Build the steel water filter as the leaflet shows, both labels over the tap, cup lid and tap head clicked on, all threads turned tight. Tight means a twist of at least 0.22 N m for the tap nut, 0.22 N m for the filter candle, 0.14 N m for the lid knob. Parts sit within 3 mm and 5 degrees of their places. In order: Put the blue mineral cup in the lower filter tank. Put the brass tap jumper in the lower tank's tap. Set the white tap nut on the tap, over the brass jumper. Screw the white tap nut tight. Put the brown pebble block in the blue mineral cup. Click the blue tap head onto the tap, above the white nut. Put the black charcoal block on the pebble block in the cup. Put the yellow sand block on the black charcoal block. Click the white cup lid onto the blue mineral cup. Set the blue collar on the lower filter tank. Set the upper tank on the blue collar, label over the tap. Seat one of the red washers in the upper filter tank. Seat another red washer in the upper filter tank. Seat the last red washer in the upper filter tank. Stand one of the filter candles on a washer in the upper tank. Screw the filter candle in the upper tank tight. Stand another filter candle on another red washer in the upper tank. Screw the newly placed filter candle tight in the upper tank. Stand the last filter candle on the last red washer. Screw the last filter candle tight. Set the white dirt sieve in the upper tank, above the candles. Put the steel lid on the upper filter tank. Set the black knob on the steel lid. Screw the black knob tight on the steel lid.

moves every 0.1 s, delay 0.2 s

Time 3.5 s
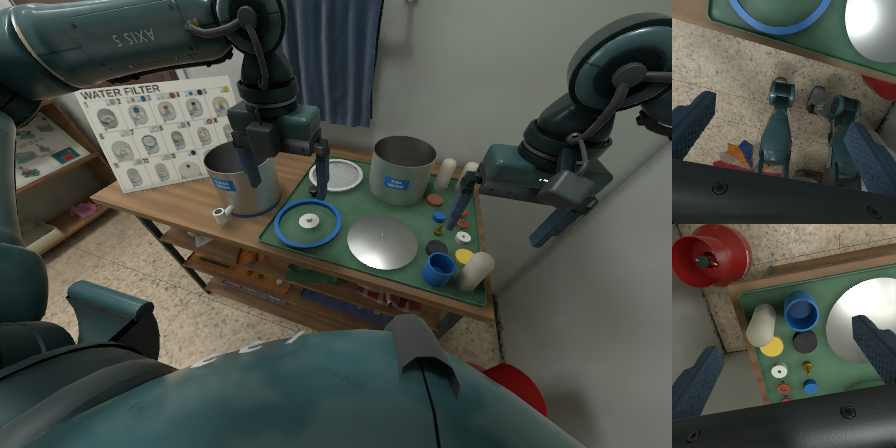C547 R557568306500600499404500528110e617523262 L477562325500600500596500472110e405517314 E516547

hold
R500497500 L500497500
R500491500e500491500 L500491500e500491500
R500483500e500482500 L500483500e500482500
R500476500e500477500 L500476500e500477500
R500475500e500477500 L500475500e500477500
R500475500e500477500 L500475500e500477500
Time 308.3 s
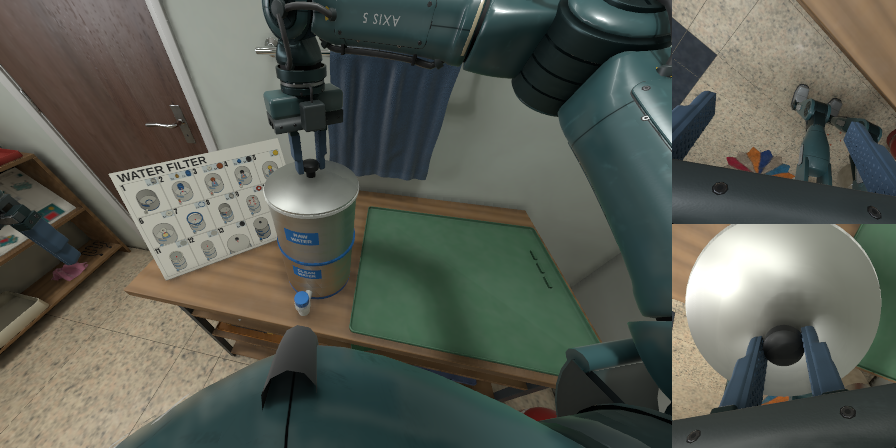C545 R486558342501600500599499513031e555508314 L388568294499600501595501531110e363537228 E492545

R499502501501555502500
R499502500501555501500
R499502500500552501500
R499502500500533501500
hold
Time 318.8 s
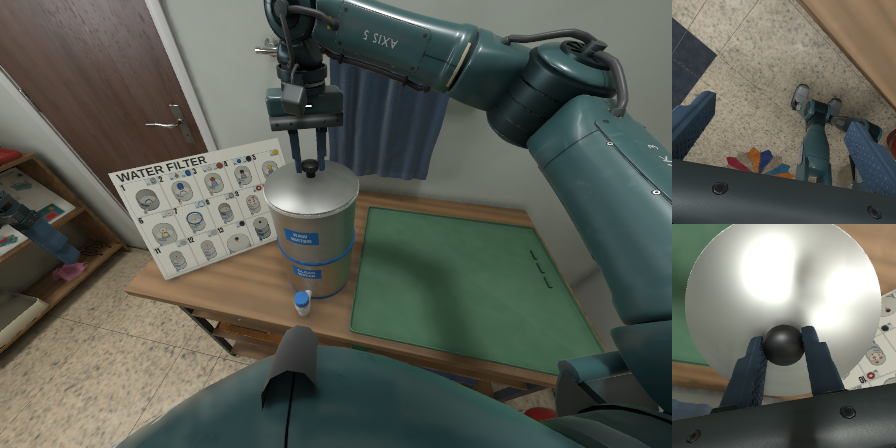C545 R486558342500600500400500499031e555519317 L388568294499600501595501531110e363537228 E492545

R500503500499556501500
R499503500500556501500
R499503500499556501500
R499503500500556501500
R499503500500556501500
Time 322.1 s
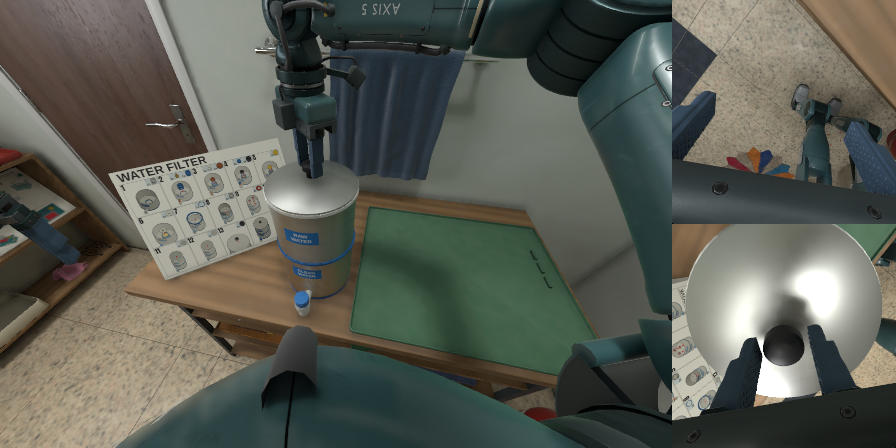C545 R486559342500600500562500421041e555504312 L388568294499600501595501531110e363537228 E492545

R500500500500445499500
R500500500501444499500
R500500500501444500500
R500500500500445500500
R500501500500444499500
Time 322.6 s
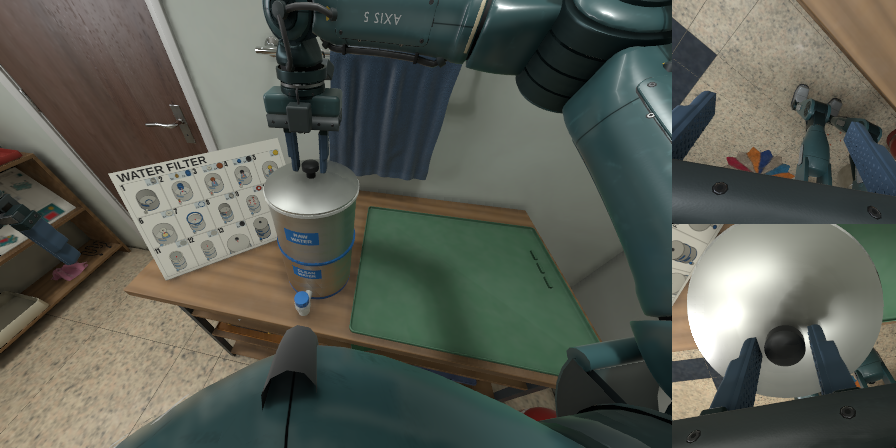C545 R486558342500600500600500508041e556509314 L388568294499600501595501531110e363537228 E492545

R500500500501445499500
R500500500501445500500
R500500500500445500500
R500501500500444499500
R500501500500444499500
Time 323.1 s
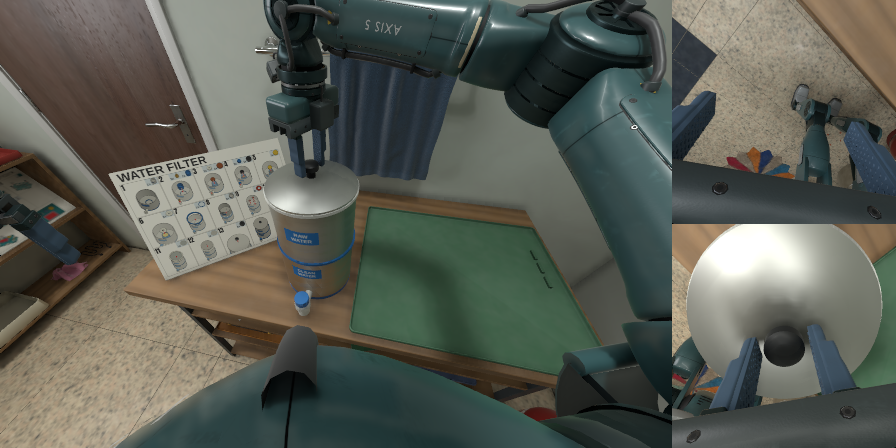C545 R486558342500600500536500593041e556514316 L388568294499600501595501531110e363537228 E492545

R500500500500444499500e499503501
R500500500500444500500
R500500500501445500500
R500500500501444500500
R500500500500444499500
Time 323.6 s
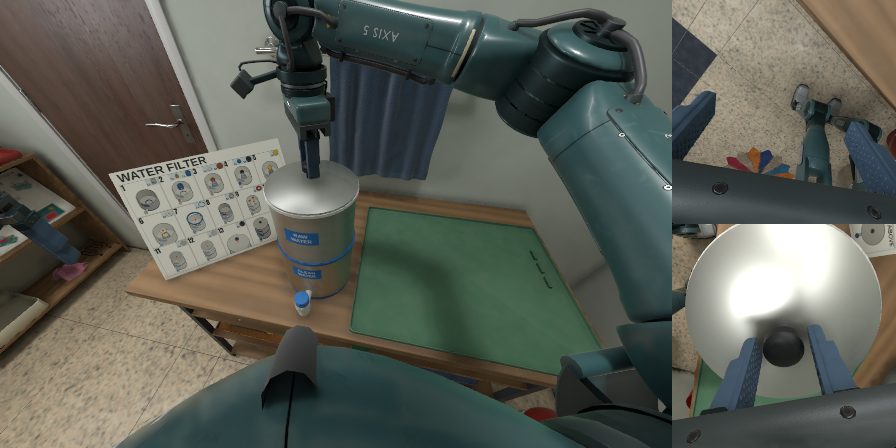C545 R486559342500600501438499579041e555517317 L388569294499600501595501531110e363537228 E492545

R500501500500444499500
R500500500500445499500
R500500500500445500500
R500500500500444500460
R501500500500459500500
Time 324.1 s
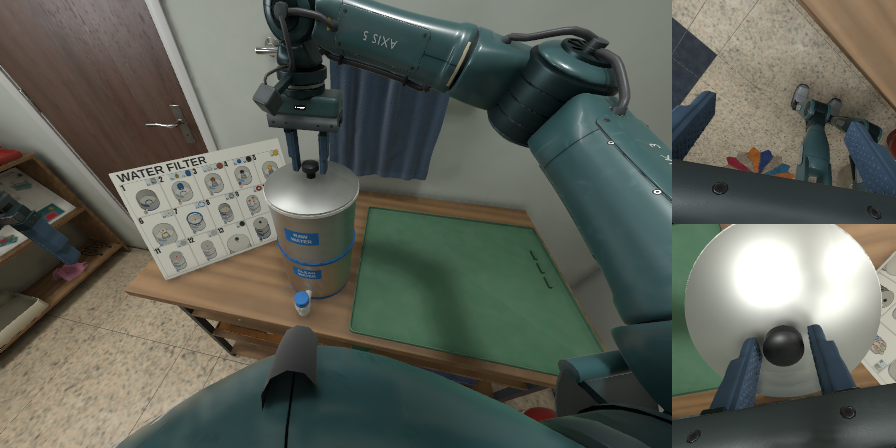C545 R486558342500600500400500498041e555520317 L388569294499600501595501531110e363537228 E492545

R500500500500480500500
hold
hold
R500501500500516500500
R500502500500539500500
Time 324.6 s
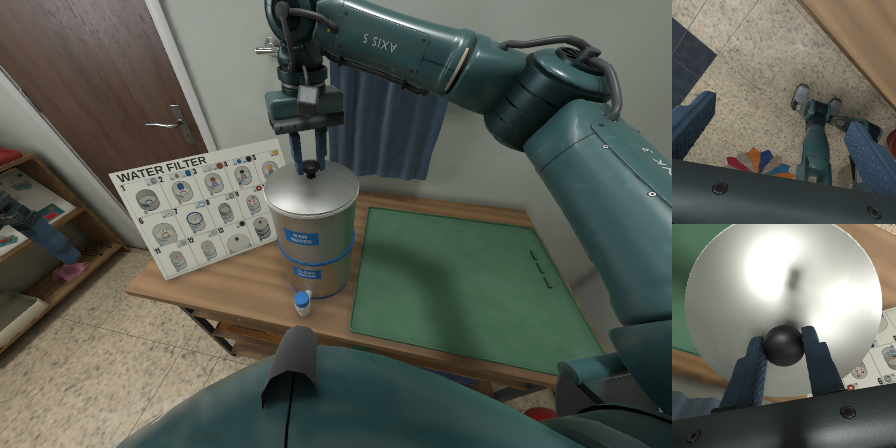C545 R486558342500600500407500463031e555521318 L388569294499600501595501531110e363537228 E492545

R500503500500554500500e502494498
R500504500500559500500
R500504500500560500500
R499504500500559501500
R499504500500560501500
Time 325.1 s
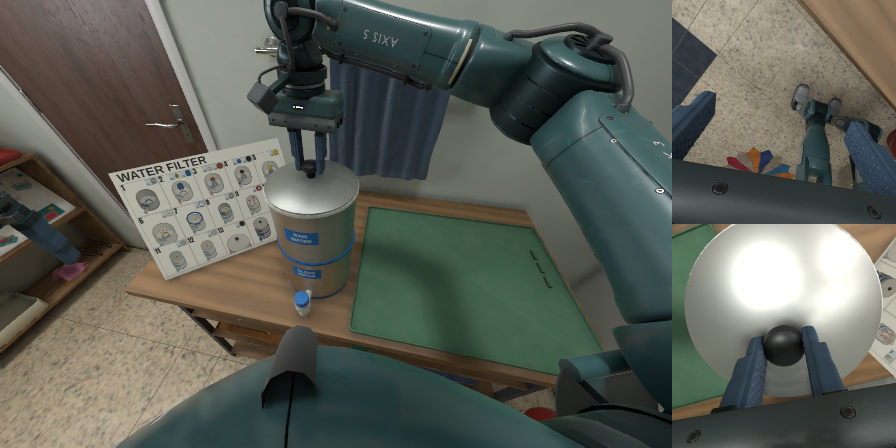C545 R486558343500600500418500557031e555518317 L388568294499600501595501531110e363537228 E492545

R499504500500561501500
R499504500500560501500
R499504500500560501500e502493498
R499504500500560502500e502492498
R499504500500559502500
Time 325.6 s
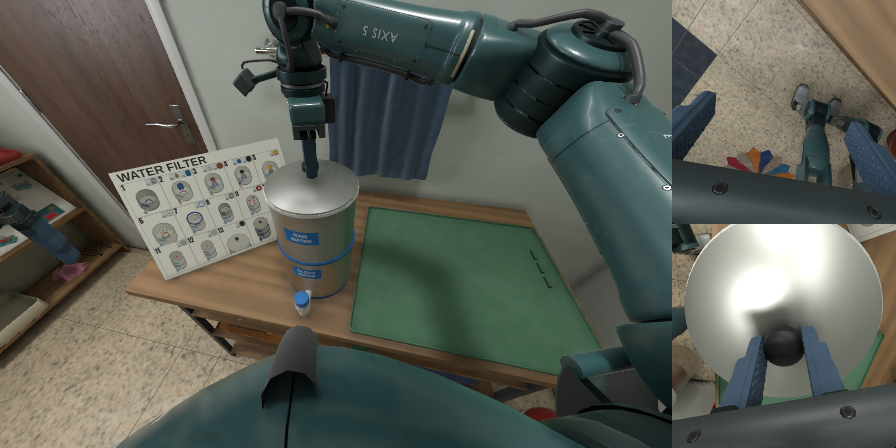C545 R486559342501600500504500600031e555515316 L388568294499600501595501531110e363537228 E492545

R499504500500559501500
R499504501500560501500
R499504501500561501500
R499504501499560501500
R499504501499559501500
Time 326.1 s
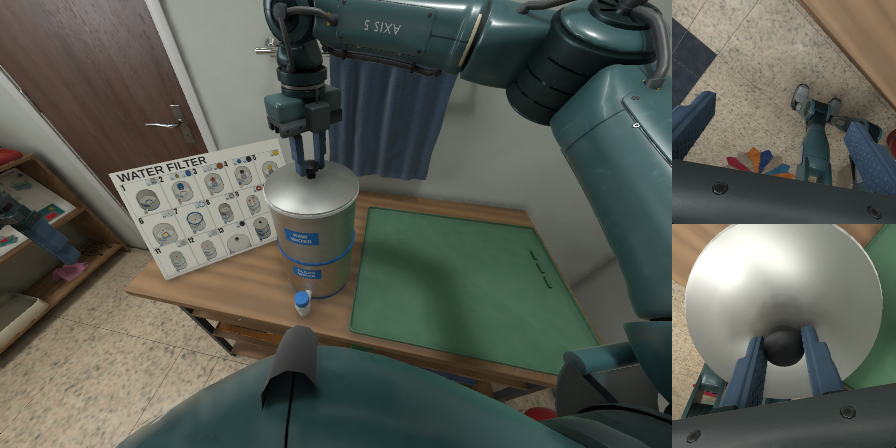C545 R486559343501600501590499543031e555512315 L388568294499600501595501531110e363537228 E492545

R499503501500560501500e500490496
R499503501500561502500
R499503501500560502500
R499503501500544502500
R499503501500521501500
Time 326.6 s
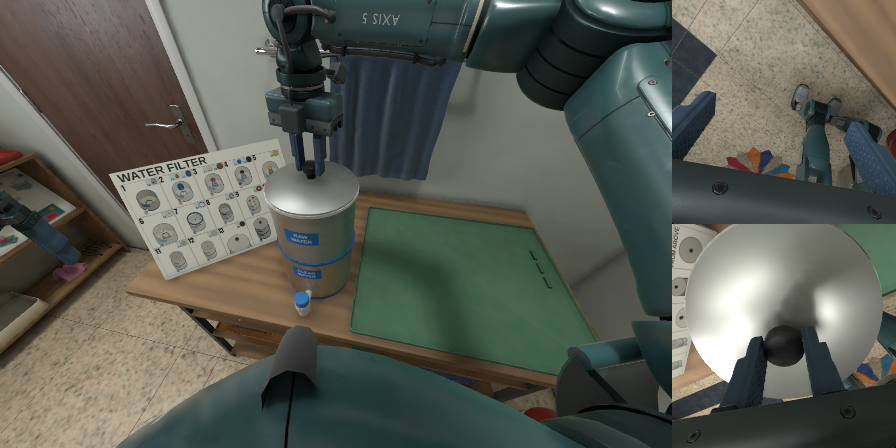C545 R486559342501600500574499433031e555507313 L388569294499600501595501531110e363537228 E492545

R499503500500506501500
hold
R500500500500500500500
hold
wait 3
R500500500500500500510
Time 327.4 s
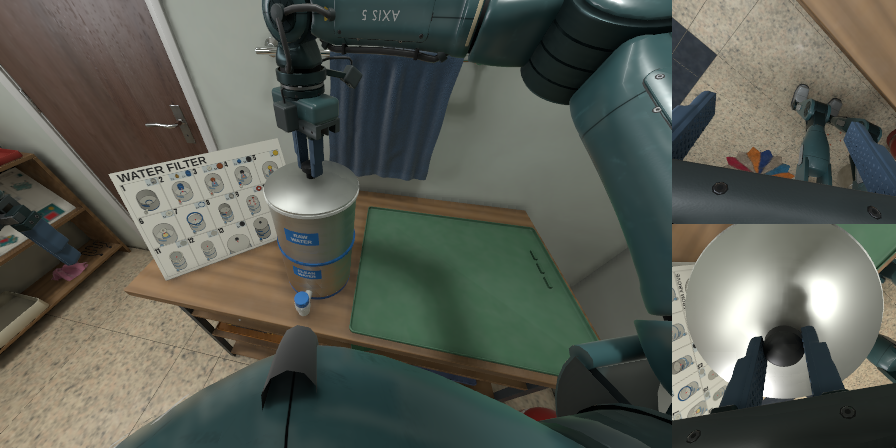C545 R486559342501600500567499426031e555506312 L388569294499600501595501531110e363537228 E492545

hold
hold
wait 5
R500496500
R500487500500501501500
R502479498
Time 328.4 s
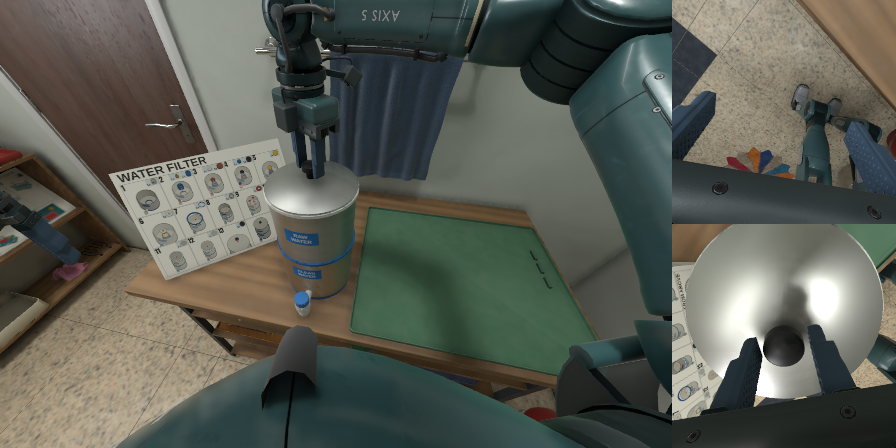C545 R486559342501600500567499426041e555506312 L388569294499600501595501531110e363537228 E492545

R506477496
R516479491
R532485483
R545491477500500500520
R551496474
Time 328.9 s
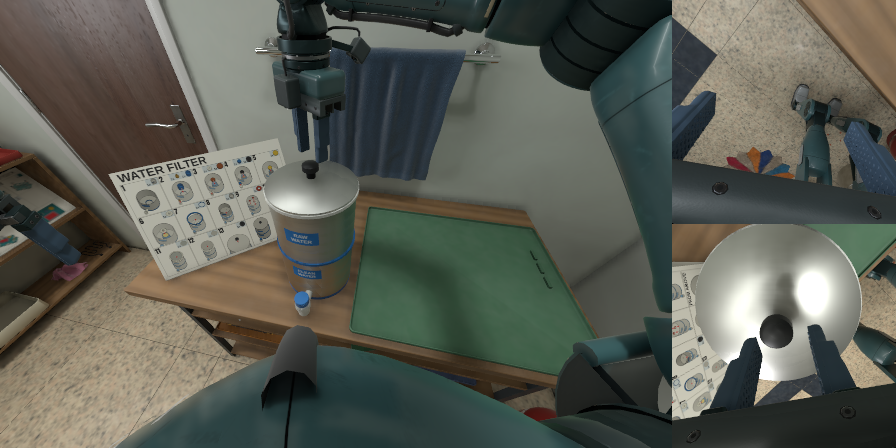C545 R491549340500600500567500426041e563501309 L388569294499600501595501531110e363537228 E492545

R551500473
R552504473
R545507476
R534510482
R520510490
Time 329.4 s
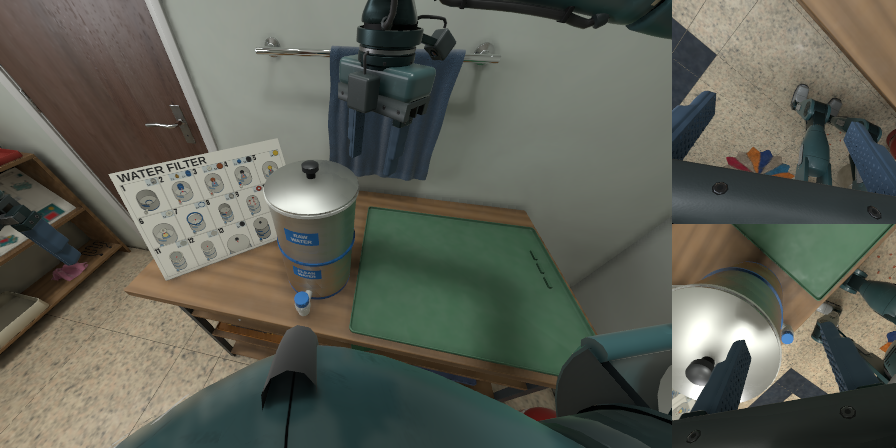C545 R519548325500600501567501426061e590503300 L388569294499600501595501531110e363537228 E492545

R508506496
hold
R500501500
hold
hold
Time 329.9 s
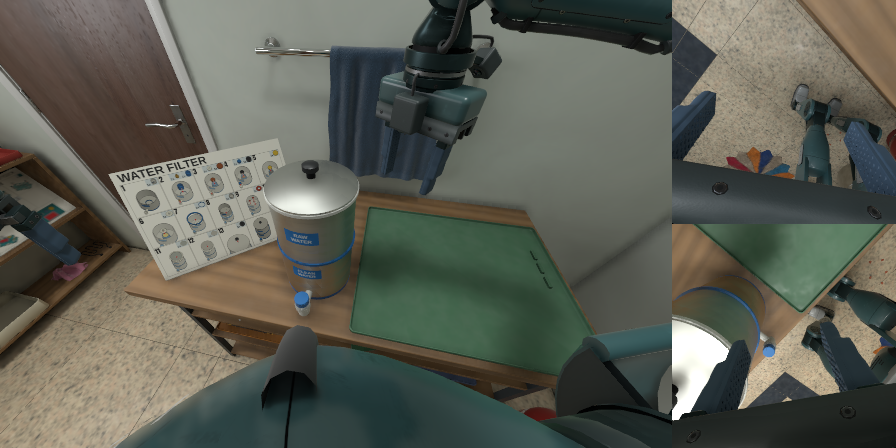C545 R525551322500600500567500426061e596505298 L388569294499600501595501531110e363537228 E492545

hold
hold
hold
hold
hold
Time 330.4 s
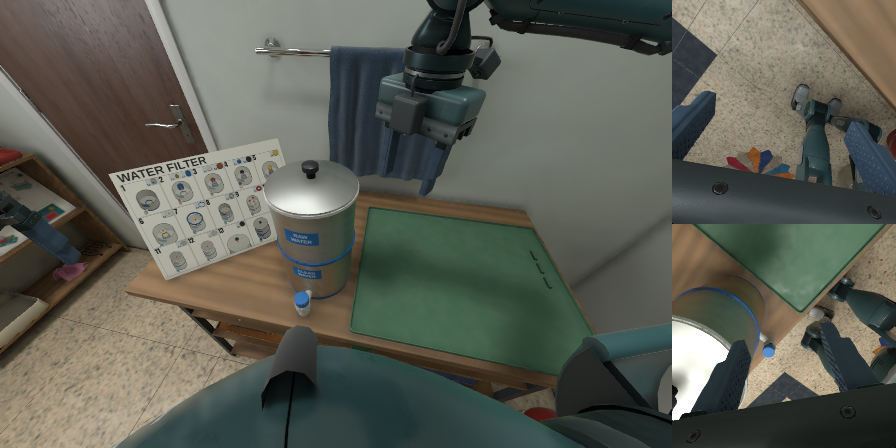C545 R525551322500600500567500426061e595505298 L388569294499600501595501531110e363537228 E492545

hold
hold
hold
hold
hold
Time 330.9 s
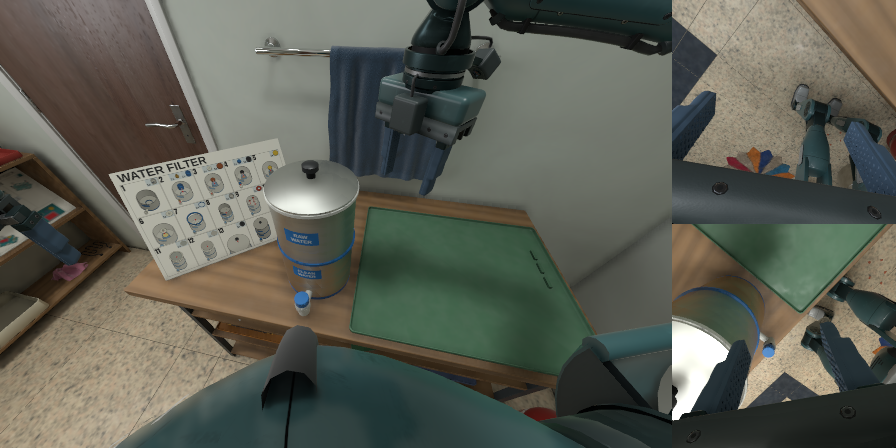C545 R525551322500600500567500426061e595505298 L388569294499600501595501531110e363537228 E492545

done
